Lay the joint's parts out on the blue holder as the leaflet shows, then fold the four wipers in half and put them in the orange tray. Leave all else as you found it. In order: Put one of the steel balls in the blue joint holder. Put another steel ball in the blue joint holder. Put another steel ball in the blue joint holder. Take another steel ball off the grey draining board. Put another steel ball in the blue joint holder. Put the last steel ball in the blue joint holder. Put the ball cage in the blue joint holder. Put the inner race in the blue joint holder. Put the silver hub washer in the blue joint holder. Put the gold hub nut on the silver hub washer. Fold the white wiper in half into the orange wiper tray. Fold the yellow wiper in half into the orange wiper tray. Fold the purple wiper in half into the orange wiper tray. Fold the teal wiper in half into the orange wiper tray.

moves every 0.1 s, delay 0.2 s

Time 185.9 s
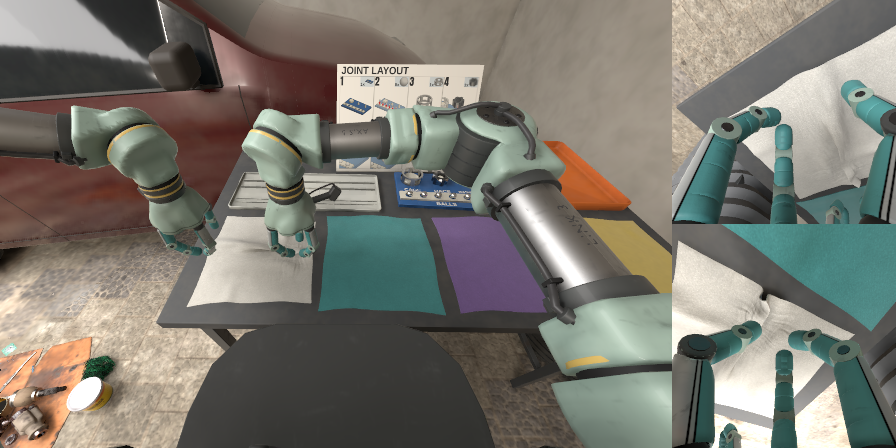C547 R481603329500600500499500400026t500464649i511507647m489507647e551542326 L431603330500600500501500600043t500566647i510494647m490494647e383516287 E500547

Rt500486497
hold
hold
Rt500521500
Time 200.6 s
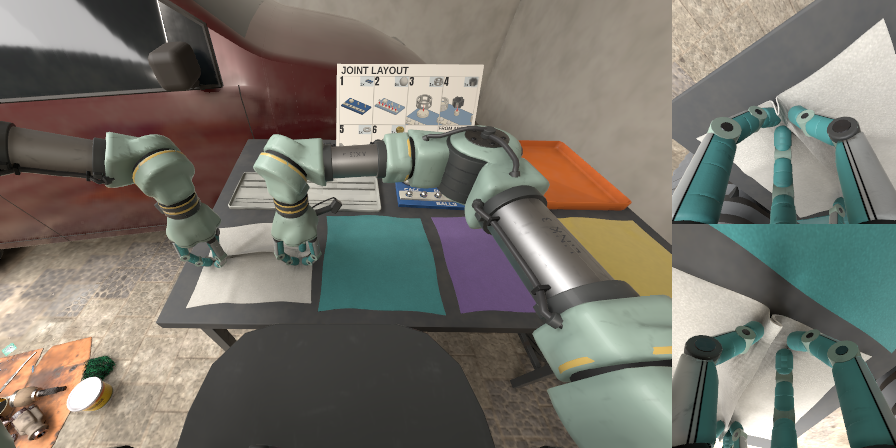C547 R481613331500600498500498400020t500470650i510506646m490506647e551550326 L433614330500600497501503600010t500514649i510494647m488492648e385521292 E500547

Rt500519496
hold
hold
hold
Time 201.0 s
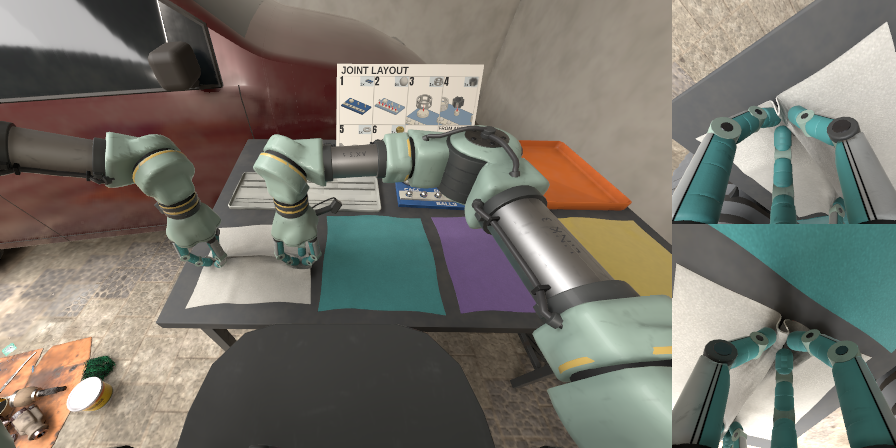C547 R481614331500600497500497400010t500485649i510506646m490506647e551550326 L433614330500600497501503600010t500513649i510494647m488492648e385521292 E500547

hold
Lt500493497i497502500m505504499
hold
hold
hold
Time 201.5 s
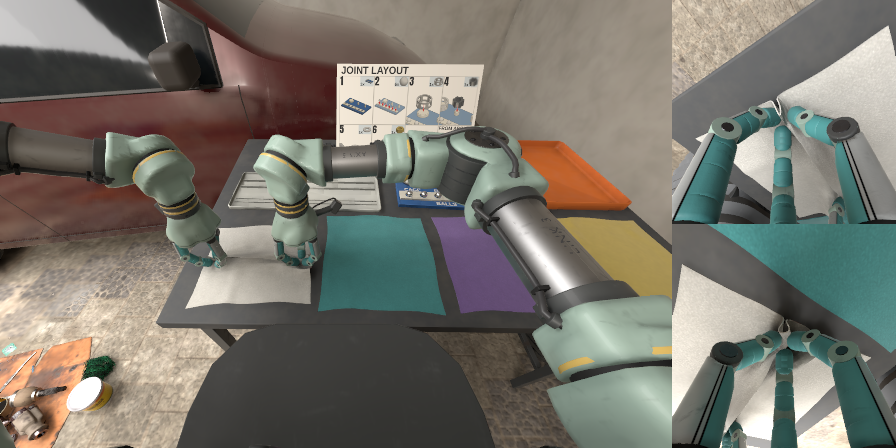C547 R481614331500600497500497400008t500488648i510506646m490507647e551550326 L433614329500600497501503600008t500512648i509494647m489492648e385521292 E500547

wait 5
Rt500505497i497498500m503497500
hold
Ri497498500
hold
hold
Rt500505498
hold
hold
hold
R501498497 L501498498
R501494497 L501494498
R501491498 L501491498
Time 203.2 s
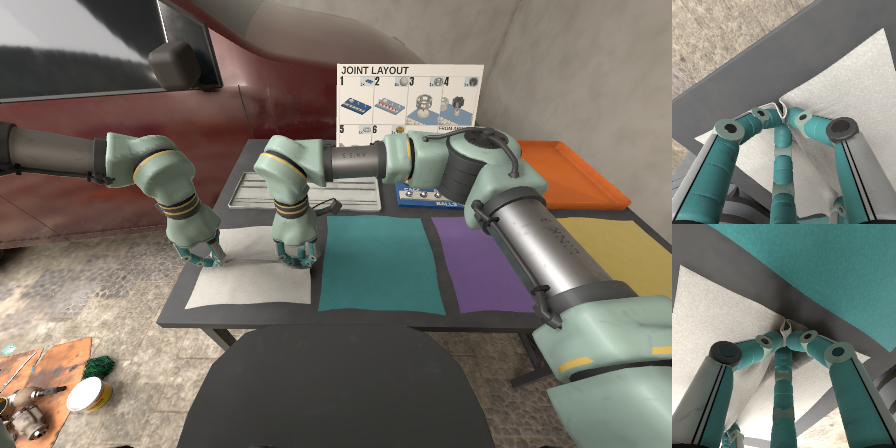C547 R482614330500600496500496400006t500489648i509506648m491505648e551551326 L433614330500600497501503600005t500511648i508494647m491494648e385521293 E500547

R501489498 L501488498
R501488499 L501488499
R501488499 L501488499
R501488499 L501488500
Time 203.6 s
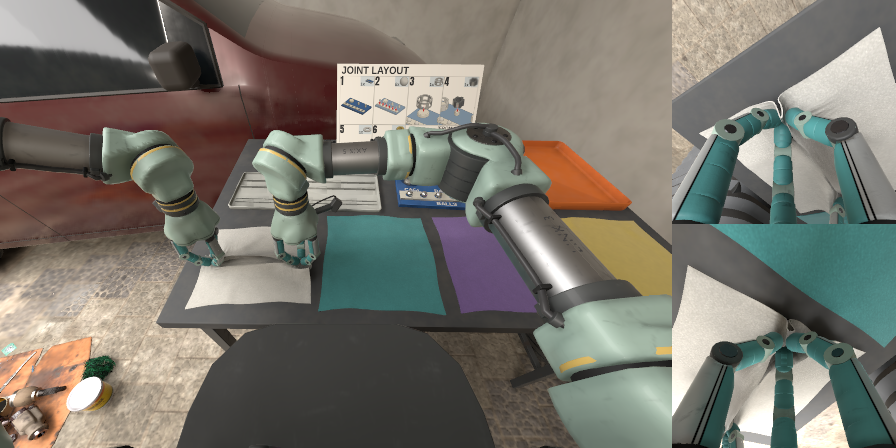C547 R482612330500600496500496400004t500490647i508506647m491505648e552549326 L433612329500600496501504600005t500510647i508494647m492494648e385520292 E500547

R501488499 L501488500
R501488499 L501488499
R501489499 L501488499
R501492499 L501491499
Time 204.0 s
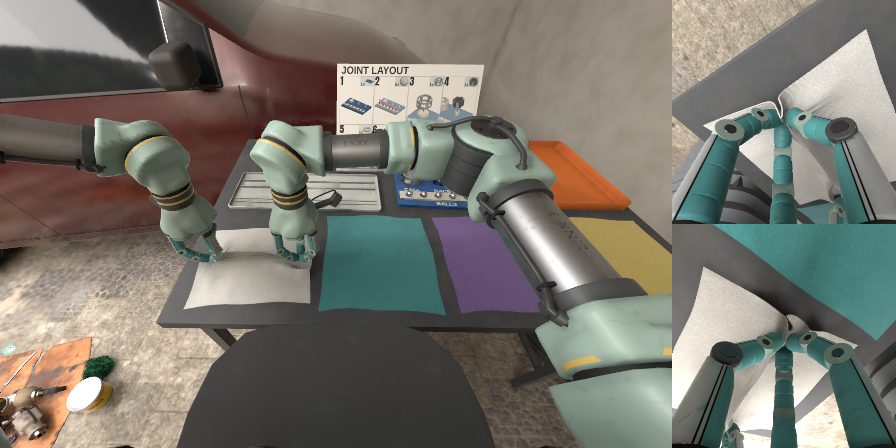C547 R482608330500600496500496400004t500490647i508506647m491505648e552547326 L433608329500600496501504600005t500510647i508494647m492494648e385518291 E500547

hold
hold
hold
R501496499 L501496499
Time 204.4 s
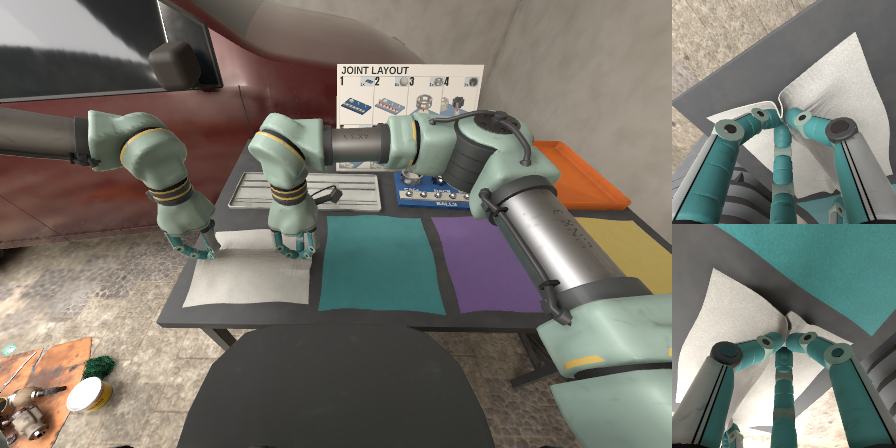C547 R482606330500600496500496400004t500490647i508506647m491505648e552545326 L433606329500600496501504600005t500510647i508494647m492494648e385516290 E500547

R501492499 L501492499
R501487499 L501487499
R501484498 L501483499
R501481498 L501480499e500494496
R501479498 L501479499e500494496
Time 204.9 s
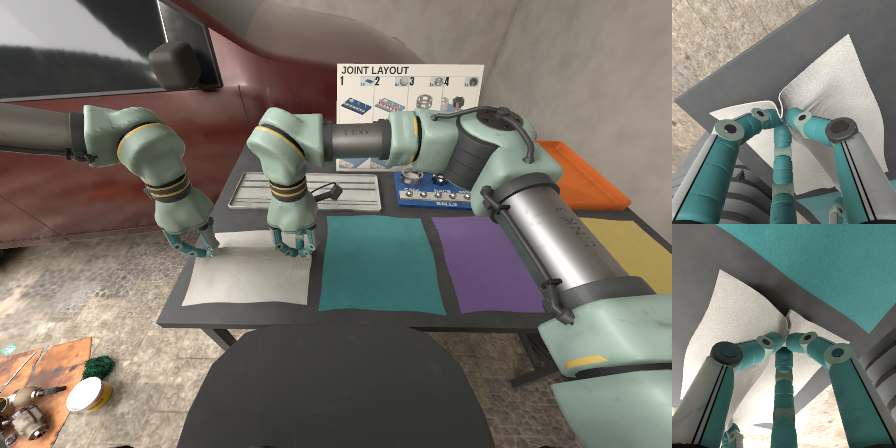C547 R482604330500600496500496400004t500490647i508506647m491505648e552544326 L433604329500600496501504600005t500510647i508494647m492494648e385515289 E500547

R501477499 L501477499e500493495
R501476499 L501477499
R501476498 L501476499
R501476498 L501476499
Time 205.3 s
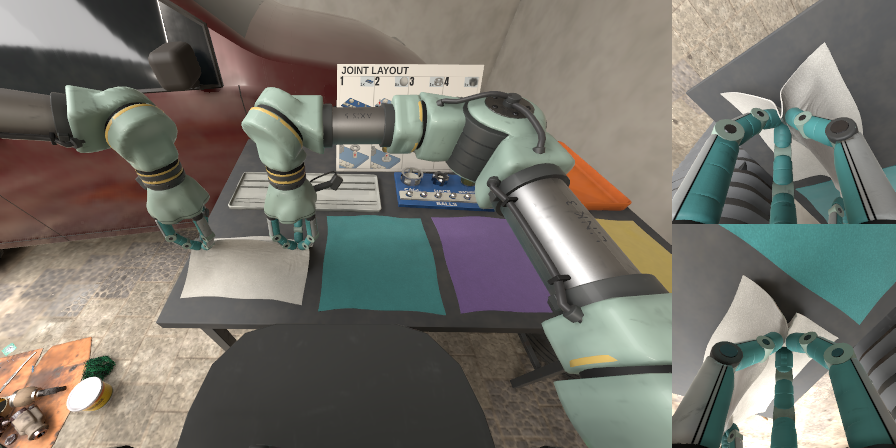C547 R482598330500600496500496400004t500490647i508506647m491505648e552539326 L433598329500600496500504600005t500510647i508494647m492494648e385513287 E500547

R501477498 L501476499
R501477498 L501476499
R501477498 L501476499
R500477499 L501477499
